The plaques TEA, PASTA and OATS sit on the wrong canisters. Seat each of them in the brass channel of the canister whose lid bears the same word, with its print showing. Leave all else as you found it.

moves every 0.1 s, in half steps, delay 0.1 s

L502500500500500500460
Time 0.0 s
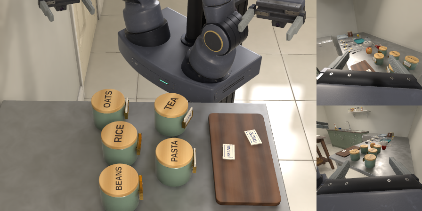C542 R441675543547511412413490452110e452620642 L564657493449512415416515552110e529619573

L496504499501504496460
R502498502 L487512496505510491460
R502498502 L479522493506518485464
L472528490507524481500
L468532488509526479500
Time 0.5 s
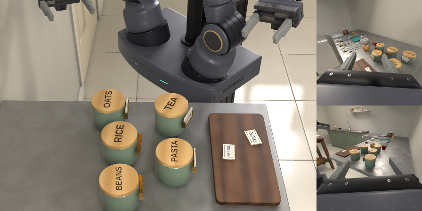C542 R441675543547511412413490452110e452620642 L560661491441520422424520562067e532618573

L466534489511528476500
L466534491511528474500
L468534490511528476500
L466536491511528476500e516494486
L468534490511526476500e514496484
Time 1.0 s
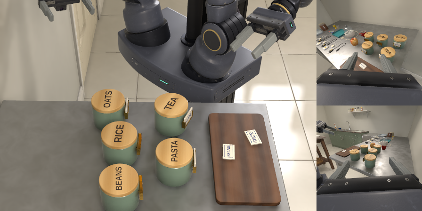C542 R441675543547511412413490452110e452620642 L550670488430541441448527581064e538616571

L470534490511526476500
L470532490511528476500
L470532490511528476500
L472534490509528477500
L472534490509528477500
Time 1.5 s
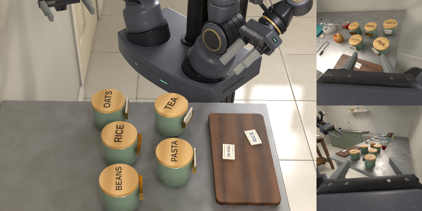C542 R441675543547511412413490452110e452620642 L542679485430561464477527593064e543615567

L473532492511526476500
L473532492511526474500
L472532490511528474500
L474532489511528476500
L474534489511528476500e527500460
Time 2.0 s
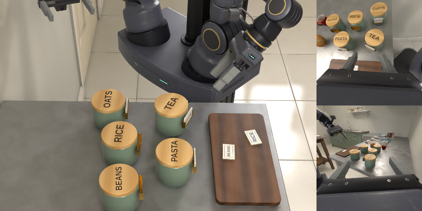C542 R441675543547511412413490452110e452620642 L535688482439578488506520598064e551614560

L475532491511528476500
L474532489511528476500
L474532489511528476500
L472536488509528477500
L474532487507524479500
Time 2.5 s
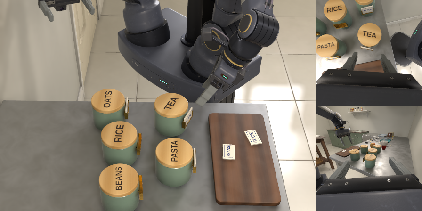C542 R441675543547511412413490452110e452620642 L527698479459591512536504593064e563616546

L476528487506518483500
L483518492503510490500
L492508497
hold
hold
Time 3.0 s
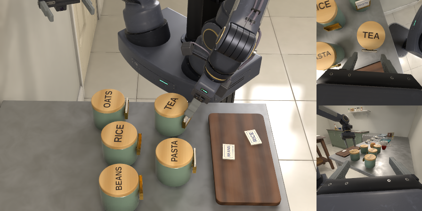C542 R441675542547511412413490452110e452620642 L524702477466593516542500591064e572620535

hold
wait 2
L503498504
hold
hold
L500500502500502500500
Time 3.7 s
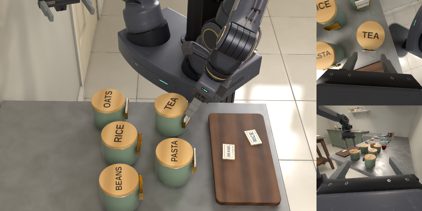C542 R441675542547511412413490452110e452620642 L524702477466593516542500591064e572619536

L493512505
L487524508
L487530508
L491530507
L495526505
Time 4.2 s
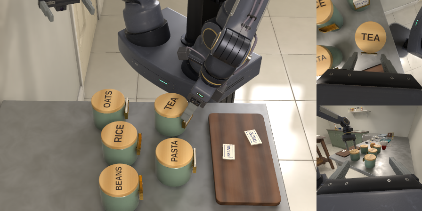C542 R441675542547511412413490452110e452620642 L521708479466593516543500590064e575621532

L499522504
L500512502
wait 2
L500498502500500500460
L500498502500500500460
L502498502500500500460
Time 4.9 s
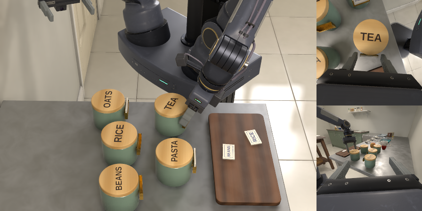C542 R441675542547511412413490452110e452620642 L521711479466593516543500590064e576622530

hold
L500498502500500502460
L500498502500500502490
L500496502500500500490
L502486502500500500490
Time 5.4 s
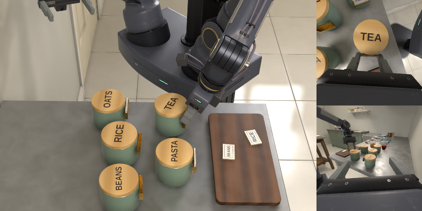C542 R441675542547511412413490452110e452620642 L521711479466593516543500590049e576622530

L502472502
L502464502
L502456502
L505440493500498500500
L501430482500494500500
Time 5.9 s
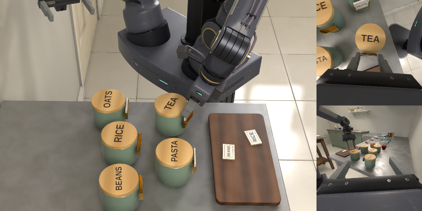C542 R441675542547511412413490452110e452620642 L521702478466593516543500590049e572620536

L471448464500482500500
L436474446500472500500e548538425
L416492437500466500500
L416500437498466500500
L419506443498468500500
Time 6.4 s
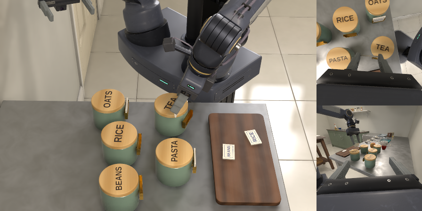C542 R441675542547511412413490452110e452620642 L509693466464593509523499597049e578628519

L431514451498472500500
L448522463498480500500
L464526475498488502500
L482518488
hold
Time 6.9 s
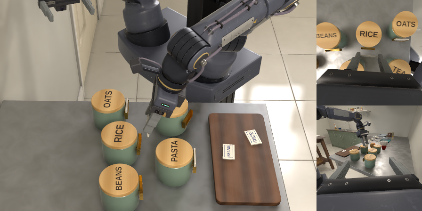C542 R441675542547511412413490452110e452620642 L494698456462593502505500600049e574635506

hold
hold
L492508503501498508500e509508495
L484516504500498516500e517512494
L482522503501500520500
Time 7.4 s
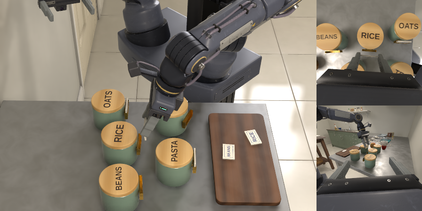C542 R441675543547511412413490452110e452620642 L493700456459591502504500600049e576636506

L486518504501500518500
L492518503
L496512503
L500512502
L500512502
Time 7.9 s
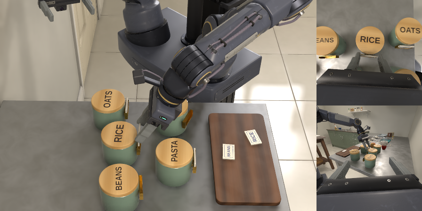C542 R441675542547511412413490452110e452620642 L490705456450587502504500600049e578638504

L502514502
L500512502
L502508502
hold
hold
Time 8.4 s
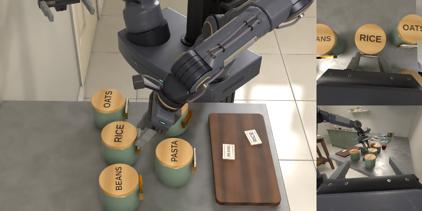C542 R441675542547511412413490452110e452620642 L490708456450587502504500600049e578639504

hold
L500506502
L500514502
L500514502
L500510502500500502515
hold
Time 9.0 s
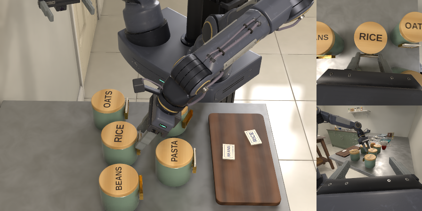C542 R441675542547511412413490452110e452620642 L490711456450587502504500600049e578640503

hold
hold
hold
hold
L500494502
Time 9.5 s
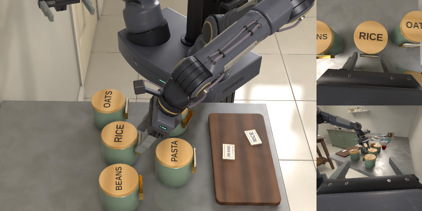C542 R441675542547511412413490452110e452620642 L490711456450586502504499600064e578640503

L502478502
L506458501
L522438499498500498500
L541432492e510480531
L566450481499500494500e518488526
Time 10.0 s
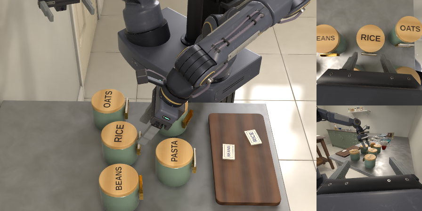C542 R441675542547511412413490452110e452620642 L494700455450587502504500600064e579635508

L586476468501498492500e521496517
L592494463501498492500e518500512
L592500463501498492500e517504508
L586504468501500492500e516506502
L580508469499500492500e516508498
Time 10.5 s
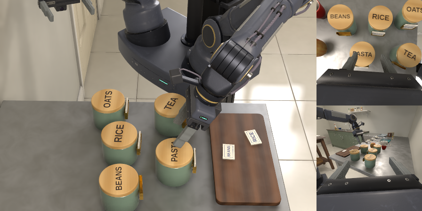C542 R441675542547511412413490452110e452620642 L517697446456590502503499600064e584635511

L561518475499500494500
L540524484499498496500
L519516493
hold
hold
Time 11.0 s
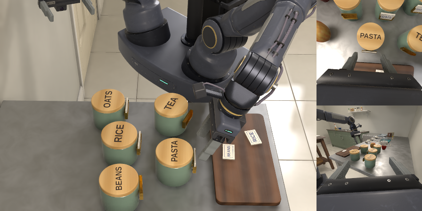C542 R441675542547511412413490452110e452620642 L526701442459591501502500600064e586637510

L501498504
L501500504
L492512503
L486524502500502500500
L484532502
L490532503
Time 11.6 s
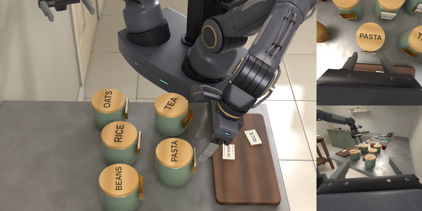C542 R441675542547511412413490452110e452620642 L524705442459591501503500600064e586639508

L495528505
L498520502
L498512502
hold
hold
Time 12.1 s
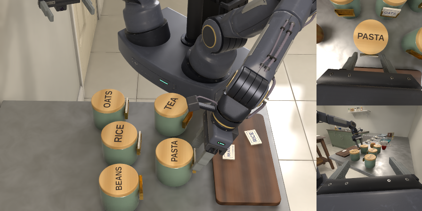C542 R441675542547511412413490452110e452620642 L523711442459591501503500600064e586640507

L502498502500500500460
L502498502500500500460
L500498502500500500460
hold
hold
L500498502500500500460
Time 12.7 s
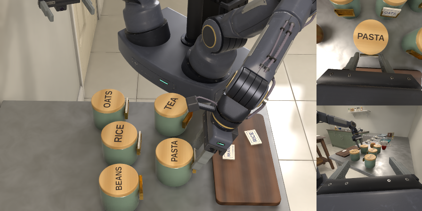C542 R441675542547511412413490452110e452620642 L523711442459591501503500600049e586640507

L500496502500500500490
L502484502500500500490
L503472504498500500490e501496508
L501462504
L503456504
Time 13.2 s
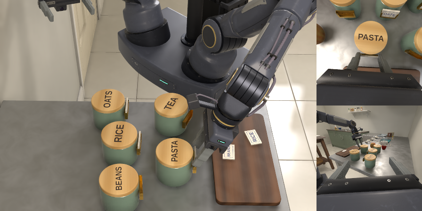C542 R441675542547511412413490452110e452620642 L523707442459591501503500600049e586639508

L511440509500502500500
L517428520500506500500
L513444553500518500500
L504470584502530500500
L498492603502536500500e491460562
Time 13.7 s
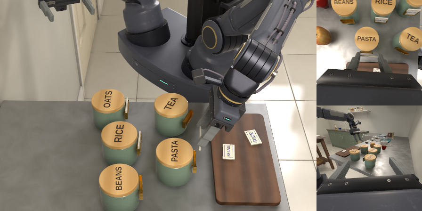C542 R441675542547511412413490452110e452620642 L526694449459591504511500599049e584631518

L496498604500536500500e481458565
L498506597500534500500e465456568
L496514587502530500500
L496524569502522500500
L498528545500512500500
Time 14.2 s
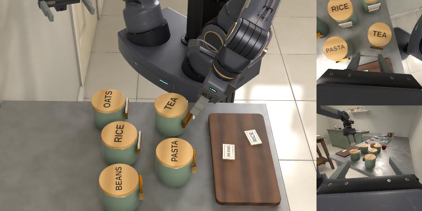C542 R441675542547511412413490452110e452620642 L525695473463591516539500592049e574620534

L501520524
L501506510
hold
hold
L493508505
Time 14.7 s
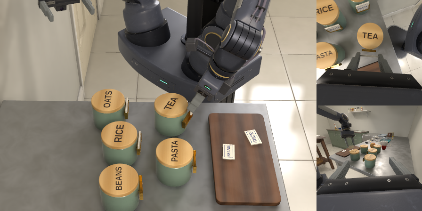C542 R441675542547511412413490452110e452620642 L524699477463591517543500591049e571619537

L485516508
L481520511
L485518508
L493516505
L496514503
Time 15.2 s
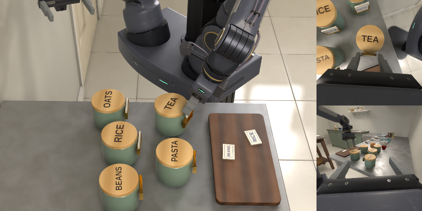C542 R441675542547511412413490452110e452620642 L521703479463591517542500591049e575621534

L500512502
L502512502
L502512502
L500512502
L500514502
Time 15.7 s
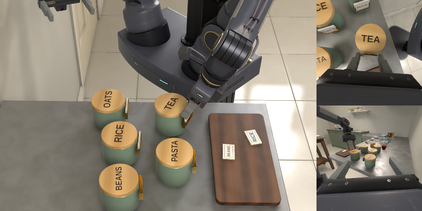C542 R441675543547511412413490452110e452620642 L521706479463591517542500591049e577622532

hold
L502512502
hold
L502510502
L502498502
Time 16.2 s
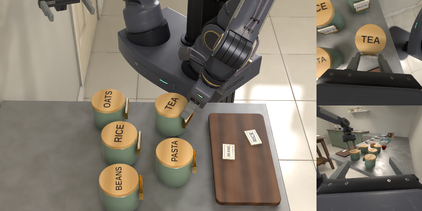C542 R441675543547511412413490452110e452620642 L520706479463591517543500590049e577622532

L504484501500500500500
L508478499505500509500
L512478496511500523500
L518484496514500528500
L518486496512500527500e538520483
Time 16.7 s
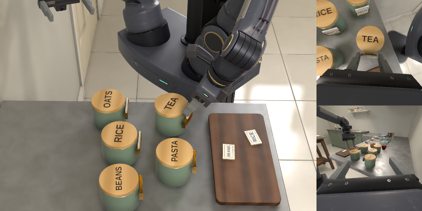C542 R441675542547511412413490452110e452620642 L523702478452585523542500591049e578623532

L510492499506500515500e529516488
Le513508494
hold
L500498502500500500500
L498498502
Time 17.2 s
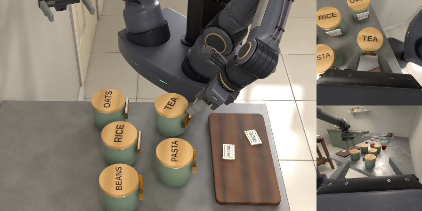C542 R441675542547511412413490452110e452620642 L524701477446580525543500591049e582625530

L493502505
L487506508500502500500
L487508508
L489510508
L493510507500500502500
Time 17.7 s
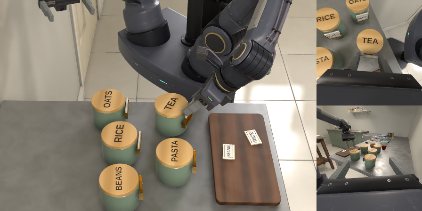C542 R441675542547511412413490452110e452620642 L521703478446580526543500590049e583626529

L497512505
L500512502
L502512502
L502512502
L500512502
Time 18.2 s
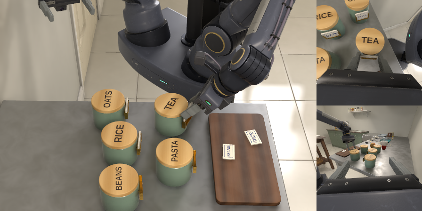C542 R441675542547511412413490452110e452620642 L521706479446580526543500590049e585627527

L500508502
hold
hold
hold
L500508502
L500514502
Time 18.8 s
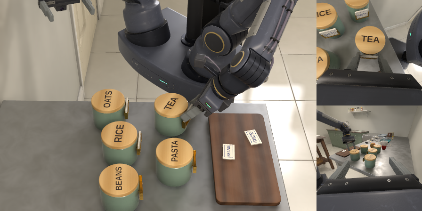C542 R441675542547511412413490452110e452620642 L520708479446580526543500590049e586628526

L500514502
L500508502500500500515
L500504502
hold
hold
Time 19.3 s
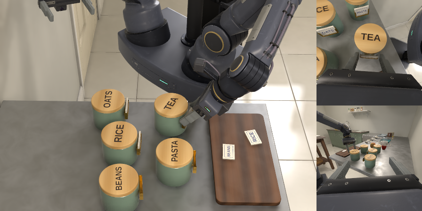C542 R441675542547511412413490452110e452620642 L520711479446580526543500590064e587629524

L502494502
L504476501
L502454500
L492436501497494496500
L475430506497486492500
